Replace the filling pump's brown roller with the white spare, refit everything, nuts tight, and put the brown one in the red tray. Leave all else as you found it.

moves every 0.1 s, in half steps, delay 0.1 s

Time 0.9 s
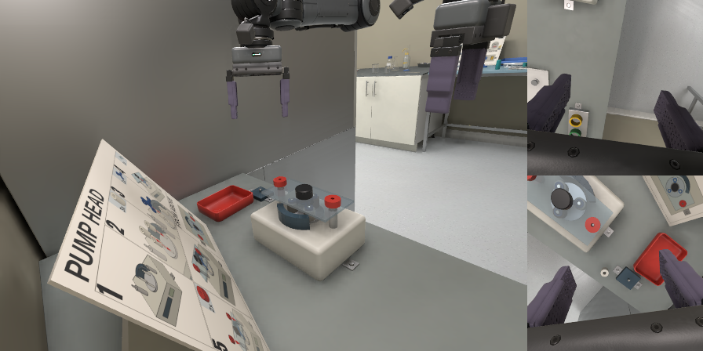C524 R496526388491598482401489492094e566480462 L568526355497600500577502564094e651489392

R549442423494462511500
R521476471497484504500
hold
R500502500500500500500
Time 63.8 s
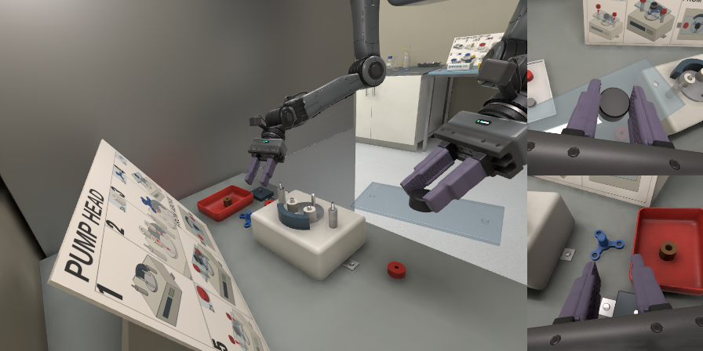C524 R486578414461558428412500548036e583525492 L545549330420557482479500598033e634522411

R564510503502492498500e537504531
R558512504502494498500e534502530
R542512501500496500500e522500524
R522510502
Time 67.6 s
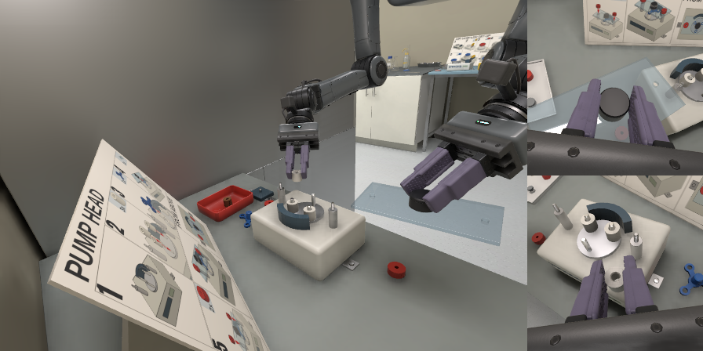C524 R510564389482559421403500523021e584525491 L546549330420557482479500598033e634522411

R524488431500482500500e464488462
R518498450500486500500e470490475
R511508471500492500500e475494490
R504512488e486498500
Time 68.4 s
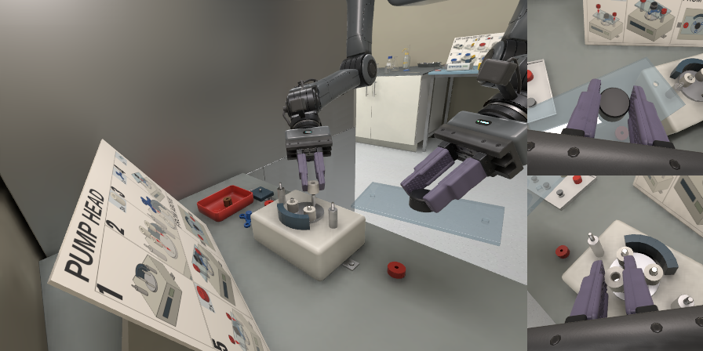C524 R517562370495559419400500506021e573522483 L546549330420557482479500598033e634522411

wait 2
R500502500
R500504500e510498491
R500506500
R500510498
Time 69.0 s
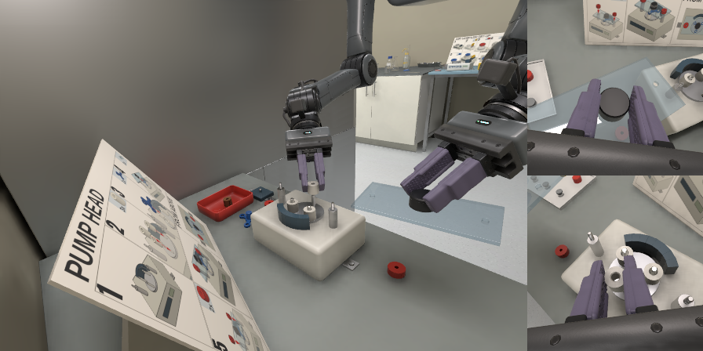C524 R517563370495559419400500506021e574522483 L545549330420557482479500598033e634522411

R500510500
R500510500
R500510500
R500510500
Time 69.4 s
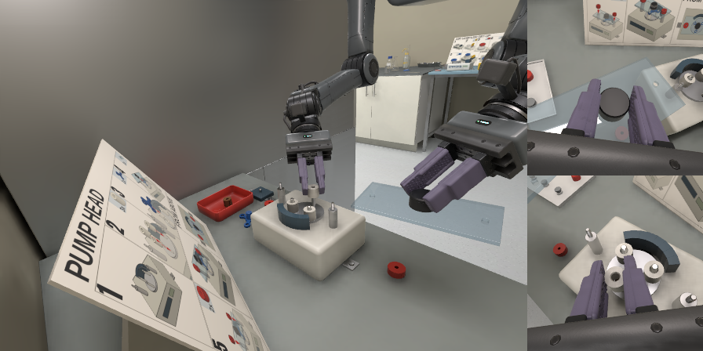C524 R517564370495559419400500506021e574522482 L546549330420557482479500598033e634522411

R500510500
R500510500
R500510500
R500510500
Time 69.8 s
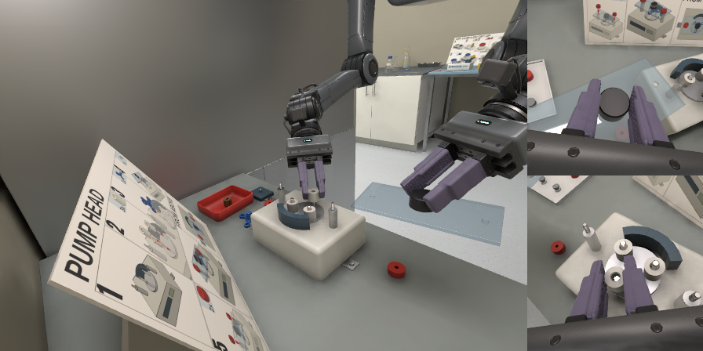C524 R517567370495559419400500506021e574522482 L546549330420557482479500598033e634522411

R500510500
R500510500
R500510500
R500508500
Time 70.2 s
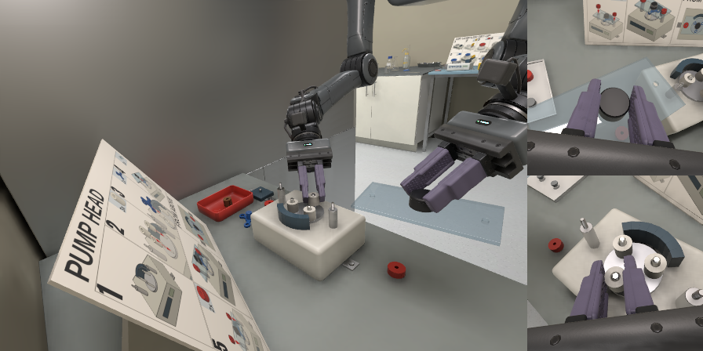C524 R517569370495559419400500506021e574522482 L546549330420557482479500598033e634522411

R500506500
hold
hold
R502500500500500500512
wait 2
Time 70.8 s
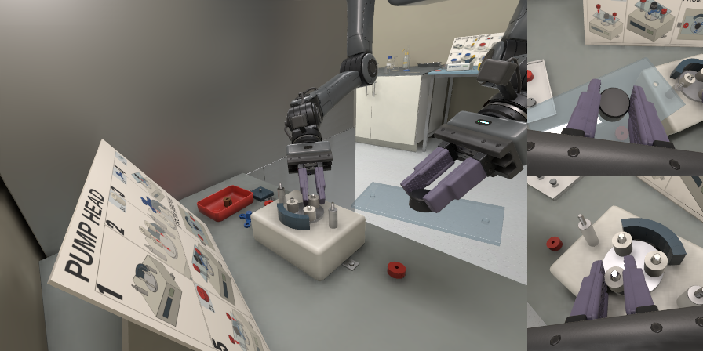C524 R517570370495559419400500506021e573522482 L546549330420557482479500598033e634522411

hold
hold
R500500500
hold
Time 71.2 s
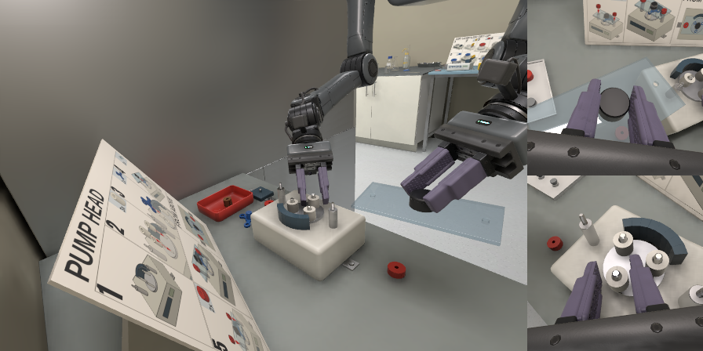C524 R517570370495559419400500506033e574522482 L546549330420557482479500598033e634522411

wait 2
R500494500
R500484500500500500493
R498470500
R496458501500502500500
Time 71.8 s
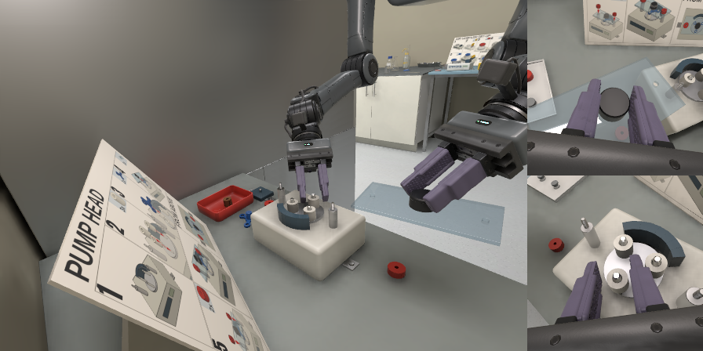C524 R517568370495559419400500506033e574522482 L546549330420557482479500598033e634522411

R484452510500506500500
R466452519500512500500
R444460529500520500500e498504512
R429472539498526500500
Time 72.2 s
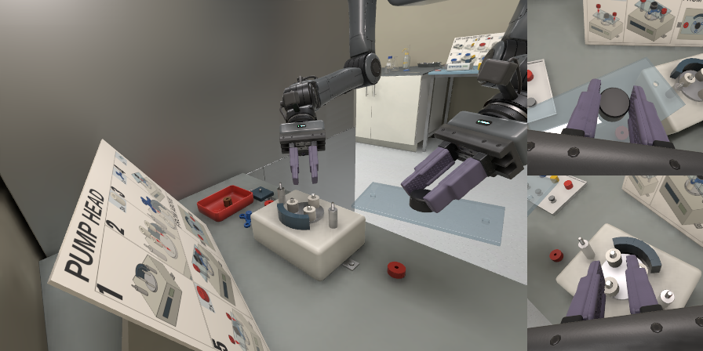C524 R512558373489559420401500513026e576522482 L546549330420557482479500598033e634522411

R423486546498528500500
R426498544500528500500
R431516539500526502500
R435534538500524502500e505500497
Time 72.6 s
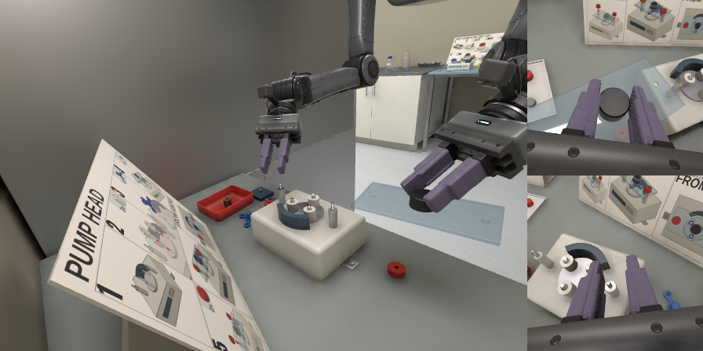C524 R495556382473558423406500533026e575523485 L546549330420557482479500598033e634522411

R443558535500522500500
R450576530498520500500
R455582527500518502500
R462574524500516500500
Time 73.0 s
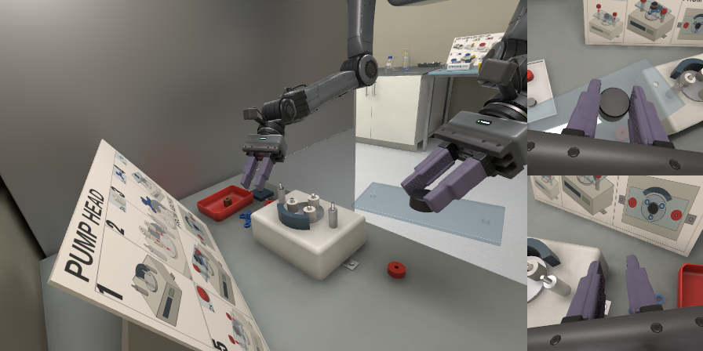C524 R483570390461557428412500548026e574523485 L546549330420557482479500598033e634522411

R473552518500512500500
R486532510
R495514503
hold
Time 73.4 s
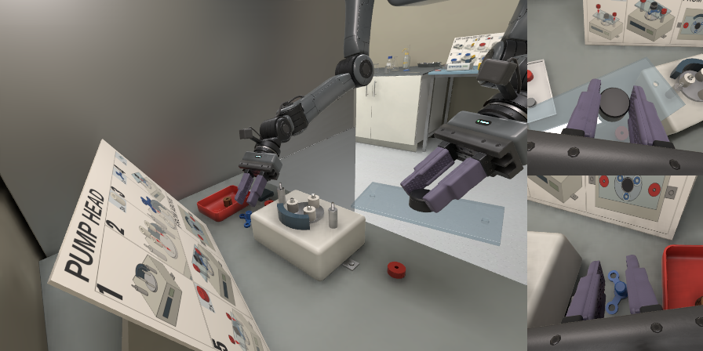C524 R478580393456558431416500554026e570522484 L546549330420557482479500598033e634522411

hold
hold
R500510498
R500520498
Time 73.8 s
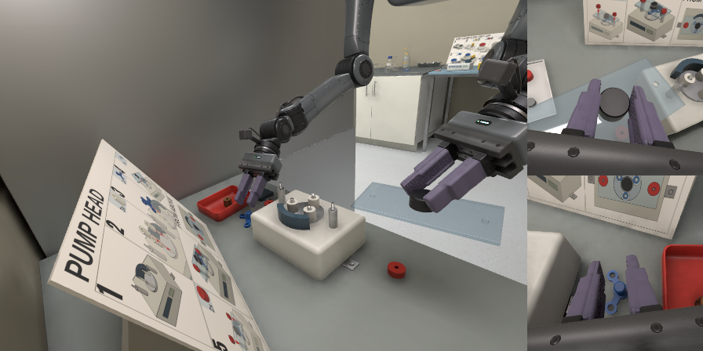C524 R478580393456557431416500554026e570522484 L546549330420557482479500598033e634522411

R500528500
R500534500500502500482
R502528500
R502516500
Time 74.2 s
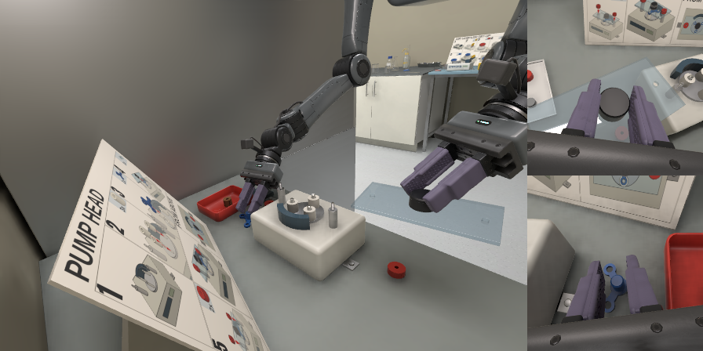C524 R478586393456557431416500554026e568522483 L546549330420557482479500598033e634522411

R500508500
hold
hold
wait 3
R500496500
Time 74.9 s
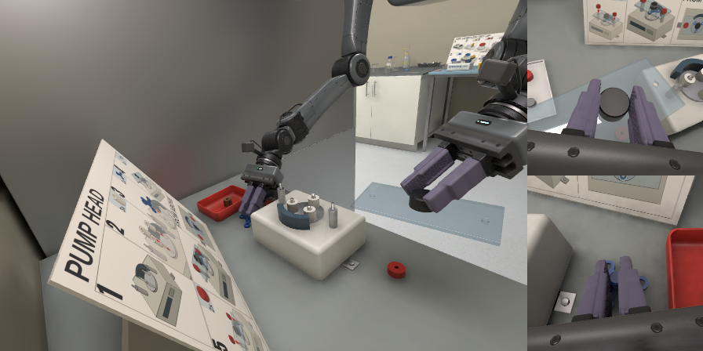C524 R478588393456557431416500554014e567521483 L546549330420557482479500598033e634522411

R502486498
R507462495500498500500
R512442488500496500500
R519424483500494500500
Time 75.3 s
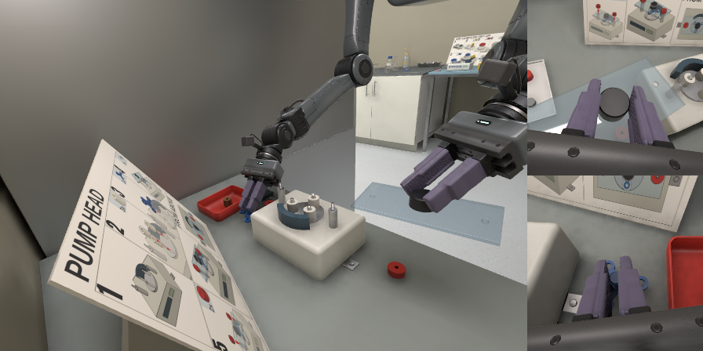C524 R479582392456558431416500554014e570522483 L546549330420557482479500598033e634522411

R526412478500492500500e523506508
R531408475500490500500e514504511
R533412471500488500500e509502506
R545424461498486500500e503502505
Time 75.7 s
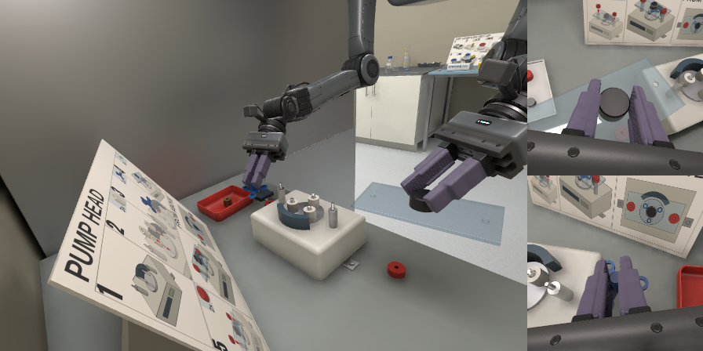C524 R485563387461558428412500548014e575523484 L546549330420557482479500598033e634522411

R557444453498482500500e500502502
R568470446500478500500e496498497
R573490441500478500500e497496493
R571510441500478500500e493498493
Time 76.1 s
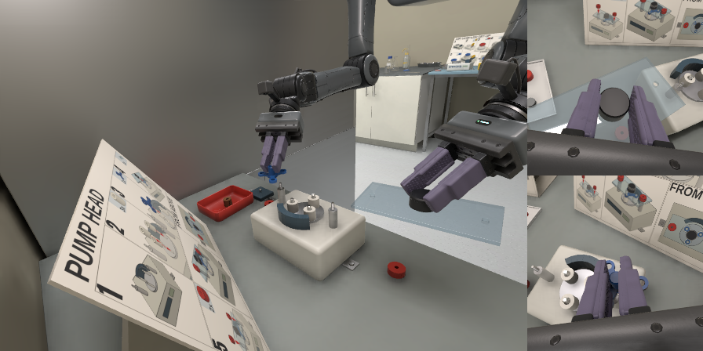C524 R498553377471558423406500535014e575523484 L546549330420557482479500598033e634522411

R565522448500480500500e493498491
R547528463500484500500
R530530477498490500500
R514522488
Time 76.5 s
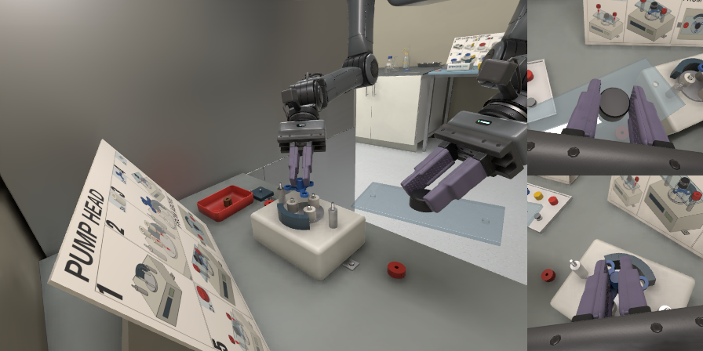C524 R511558367481558420403500523014e574522482 L546549330420557482479500598033e634522411

R505514497
hold
hold
hold
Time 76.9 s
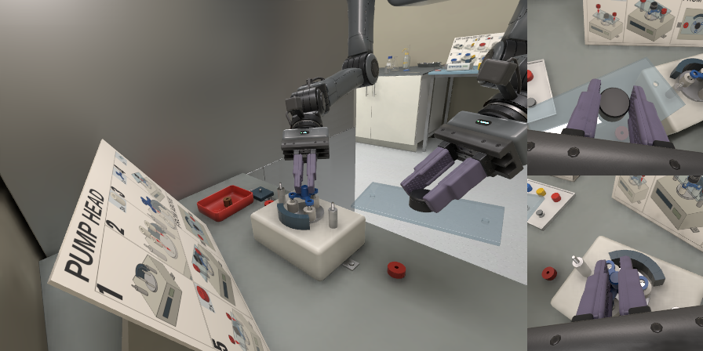C524 R512560366482557420402500522014e574522482 L546549330420557482479500598033e634522411

hold
R500502500
R500504502500498500500
R500504502
R498506500
R500508500
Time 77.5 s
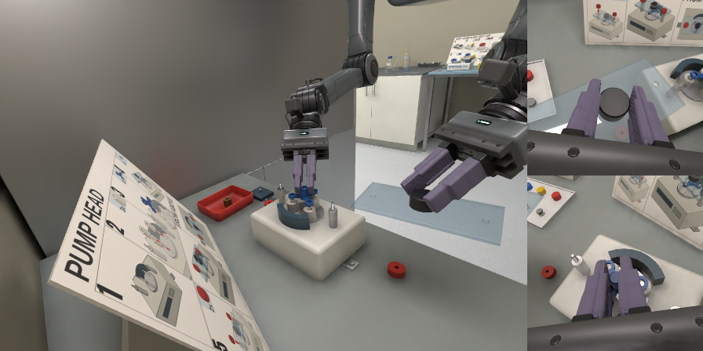C524 R512561366483557420402500521014e574522482 L546549330420557482479500598033e634522411

R500508500
R500510500
R500510500
R500508500
